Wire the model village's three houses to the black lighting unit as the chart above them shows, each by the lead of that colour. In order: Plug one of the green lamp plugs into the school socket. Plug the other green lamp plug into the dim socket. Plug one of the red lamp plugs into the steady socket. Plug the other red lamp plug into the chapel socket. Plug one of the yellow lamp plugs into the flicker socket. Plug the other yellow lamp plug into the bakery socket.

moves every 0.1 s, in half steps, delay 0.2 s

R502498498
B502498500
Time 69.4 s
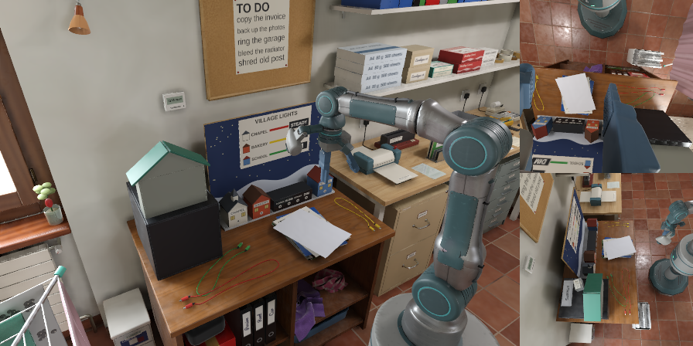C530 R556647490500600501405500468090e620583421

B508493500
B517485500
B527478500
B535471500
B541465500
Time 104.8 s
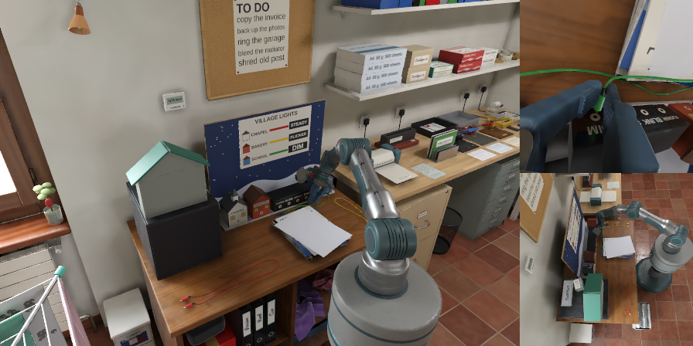C530 R567769634466593486417464457009e596658562

R498496498500500500500
hold
hold
R496494500
R492492505
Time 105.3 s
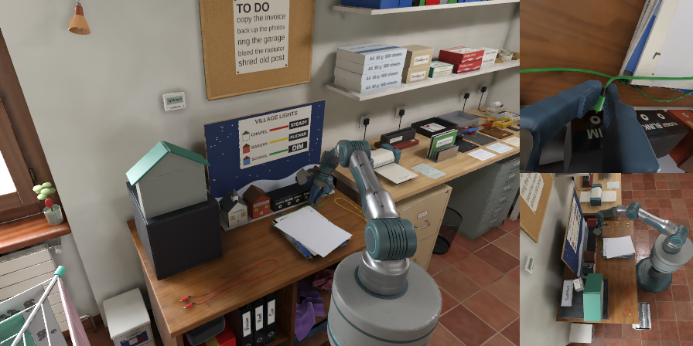C530 R567770634467593485419464453009e596660562

R491492507
R491496507
R493496509
R493498509
R491496511
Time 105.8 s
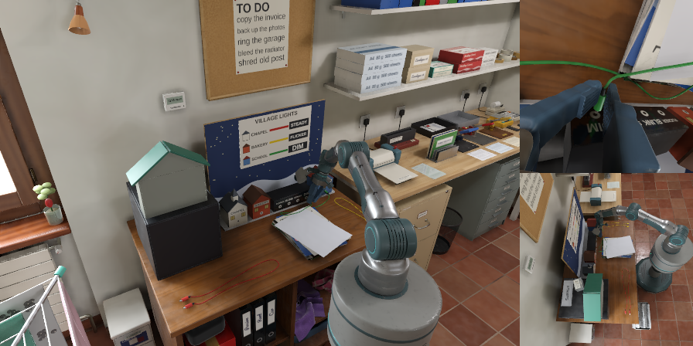C530 R566769636467593485419464453009e595663563

R489494513
hold
R491496509
hold
hold
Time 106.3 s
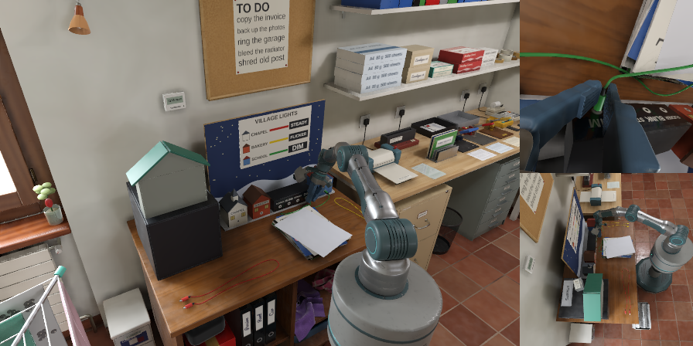C530 R565769637468593484419464453009e595666563

hold
R493494507
R491494511502500502500
R489494511
hold
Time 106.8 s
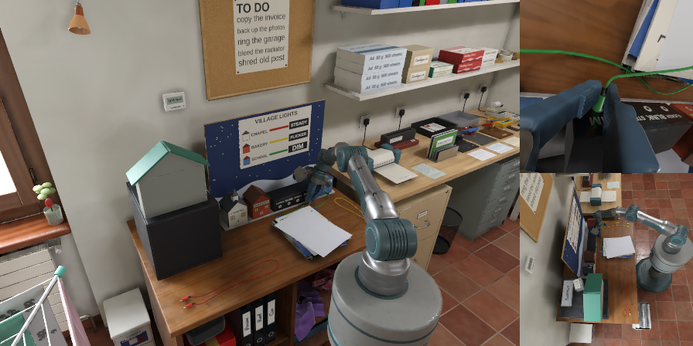C530 R565769638468593484419464453009e594668564

hold
R496498500
R501498494
hold
R501498492
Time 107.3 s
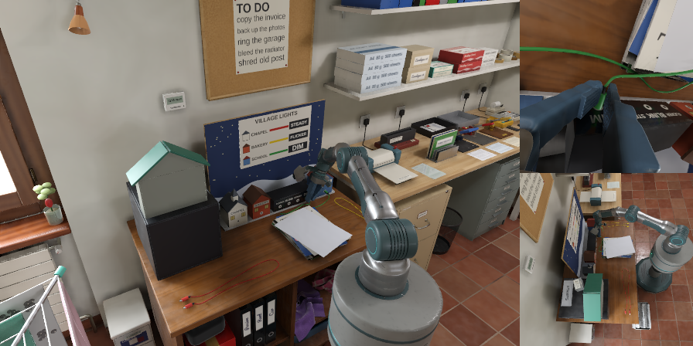C530 R565768639467593485419464453008e595667564

hold
hold
R500496496500500500500
hold
hold
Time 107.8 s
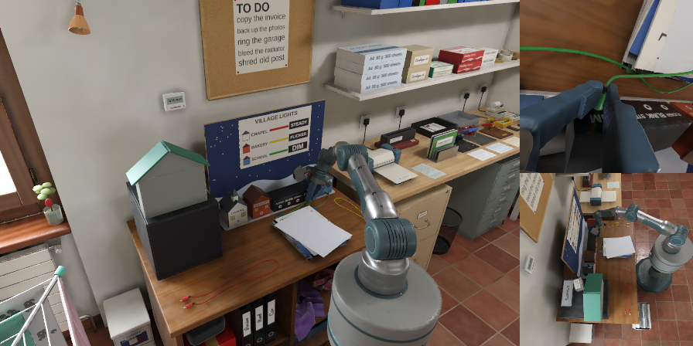C530 R565769639467593486420464453007e595665563

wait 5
R500496496500500500511
hold
hold
hold
R500498498
R503492492
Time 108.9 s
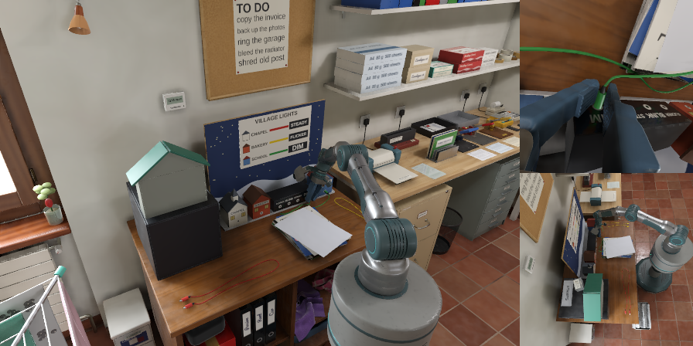C530 R565768639467593485420464453018e595665563

R508484483
R517464472
R524446461
R519438448500496500500
R505446437500492498522
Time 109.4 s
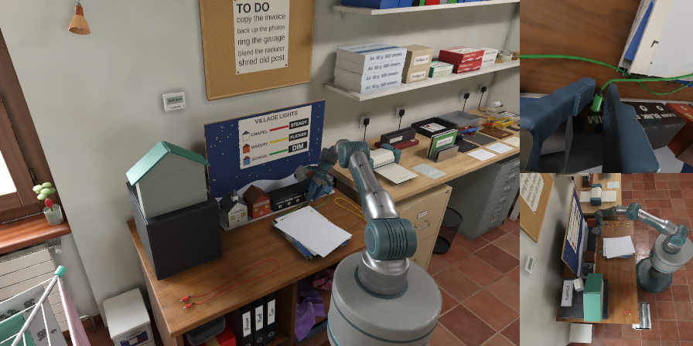C530 R566766636467593485419464453018e596659562

R476464426498486498500
R449482415498480498500
R426498405498474498500
R417502400500472498500
R415504398500472500500
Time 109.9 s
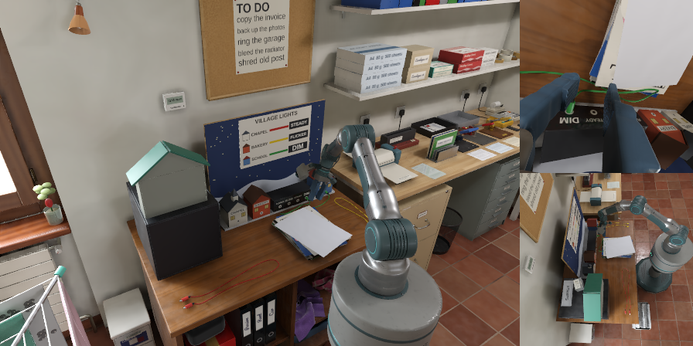C530 R564755620469593483424464446040e594639554

R415504396498472500500
R415504396498472500500
R415504398500470500500
R415504398500470500500
R415504398498472498500
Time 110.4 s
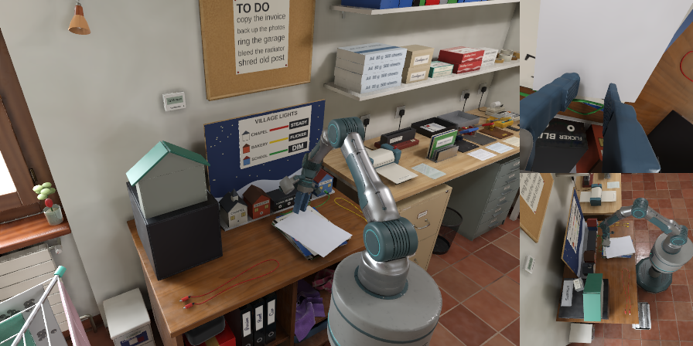C530 R541757592475594475441465427040e576628543

R415504400498472498500
R417504400498472500500
R417506400500472502500
R417504400500472502500
R417504398500472500500
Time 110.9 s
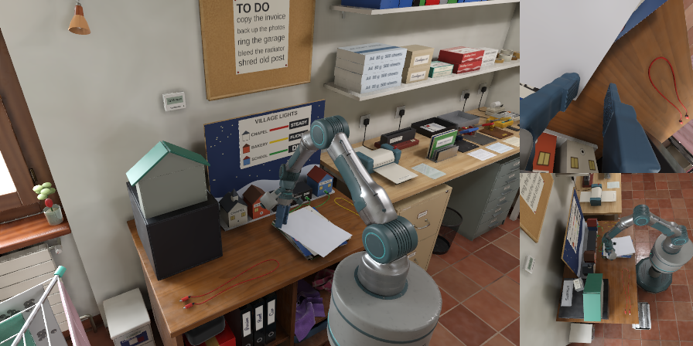C530 R521759569483594470459466416040e563626535

R417504400500472500500
R417504400500472500500
R419504402498472500500
R419504402498472500500
R417506402500472502500
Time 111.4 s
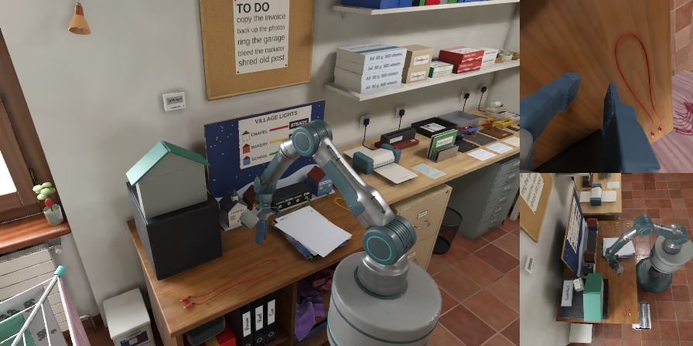C530 R497761541493594468483467407040e544626520

R417506400500472502500
R417504402500472500500
R417504402498472500500
R417504402498472502500
R417504402500472502500
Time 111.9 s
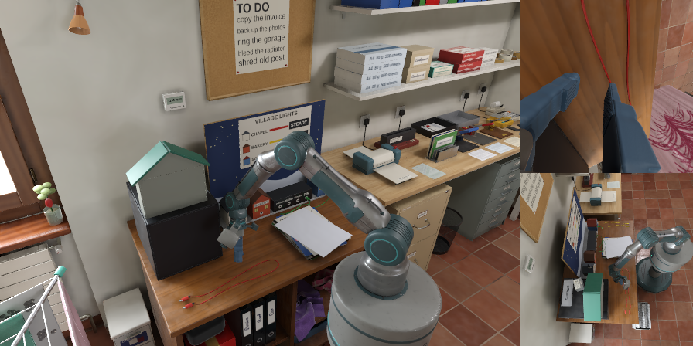C530 R478763519501594467504467406040e531630508

R417504402500472502500
R417506402500472500500
R415506402500472500500
R420504410500474502500
R429502421498474502500
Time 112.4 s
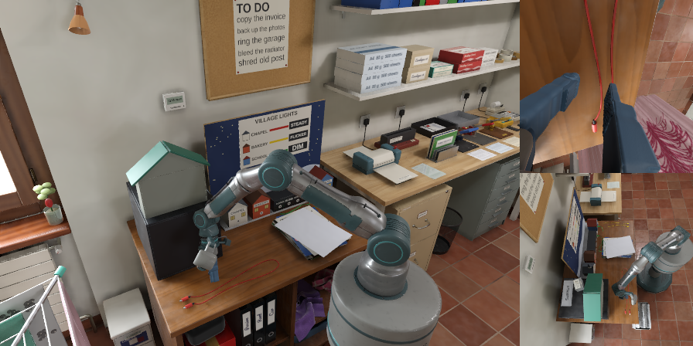C530 R456765494509594468528467410040e518641492

R441502452498476502500
R449502489500480502500
R461500516500488502500
R478498522500494502500
R492496517
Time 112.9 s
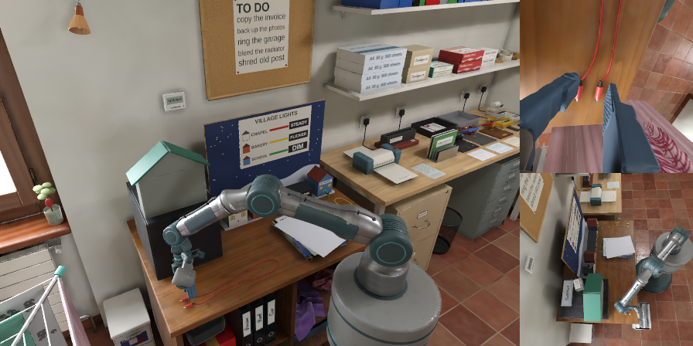C530 R438766479516595472547467418040e509657482

R499496508500498500500
hold
hold
hold
hold
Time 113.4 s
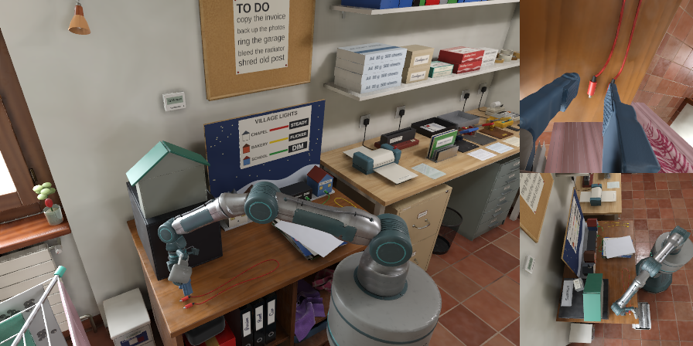C530 R435766482517594472550467420040e508663483

R502500500500500500475
R502518502500496500500
R501538506500492502500
R500542504
R502530502
R504516498500500500500
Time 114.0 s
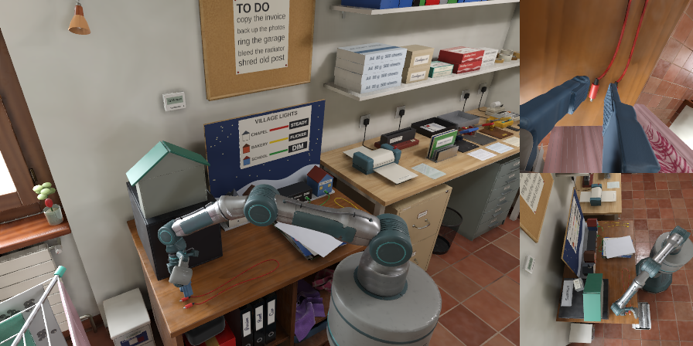C530 R434772483518595473553467421015e507669484

R504510498
R502510498
R502508500
R502504500498500498500
R504504500496500496500
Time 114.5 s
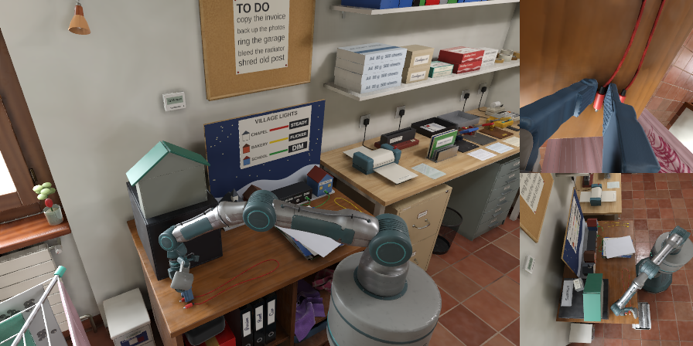C530 R434776483518594473553467422015e506671484

R504504498496500498493
hold
hold
hold
hold
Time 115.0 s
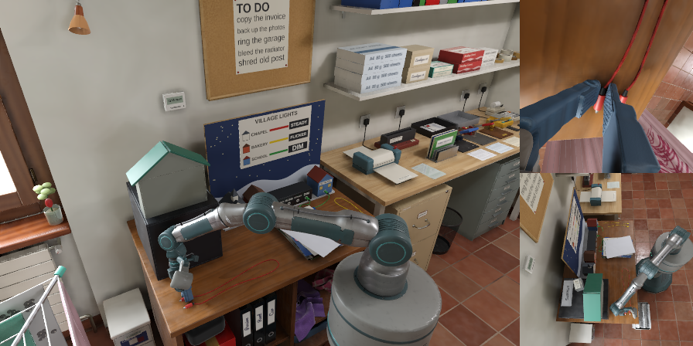C530 R434776483519594471552465422010e506674484

hold
R508494499
R512482501498504500500
R519464506500516500500
R527452511500532500500
R535456512500552500500
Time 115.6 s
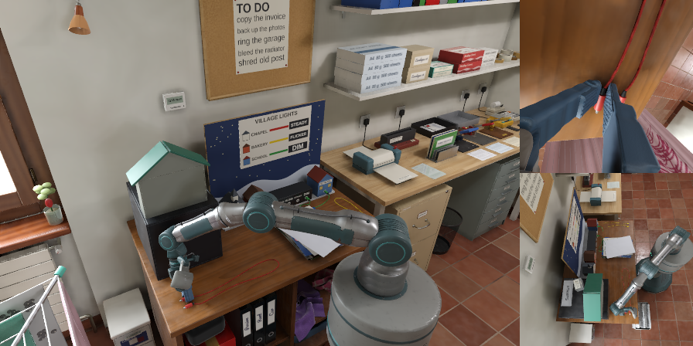C530 R435775483519593470551464421010e507669485

R542468516500570500500
R542476516502580500500
R542478516502582500500
R540480518502582500500
R540482520502580500500
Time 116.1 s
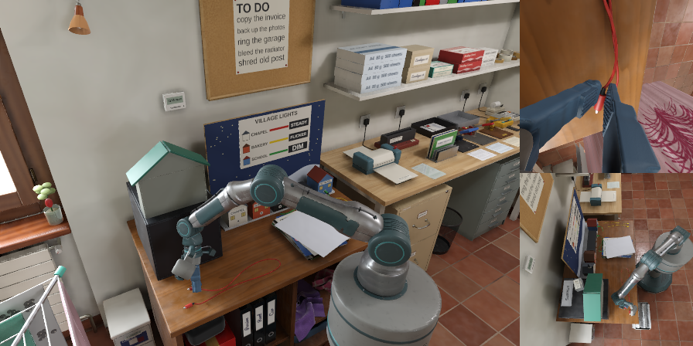C530 R443767487503594465509465407010e514648489

R543484526502578500500
R550486531502572500500
R559490542500566500500
R568494549500560500500
R572496553502556498500
